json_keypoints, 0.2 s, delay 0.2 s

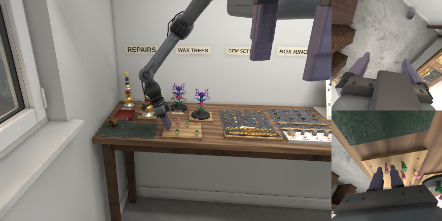R 205 -436 31, -35 13 -93, -34 -94 0, 23. L 292 448 562, 0 0 -100, 0 -100 0, 94. Base. Camera 514 715 628, -23 -89 -39, -97 25 -1
{"right": {"points": [247.0, -452.3, 142.9, 212.6, -416.4, 31.5, 197.9, -456.5, 31.4]}, "left": {"points": [291.7, 447.9, 681.6, 291.6, 390.9, 561.6, 291.7, 504.9, 561.6]}, "base": [0.0, 0.0, 0.000]}

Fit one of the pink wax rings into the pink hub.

{"right": {"points": [246.6, -451.8, 141.3, 210.3, -421.4, 29.9, 199.5, -450.8, 29.8]}}
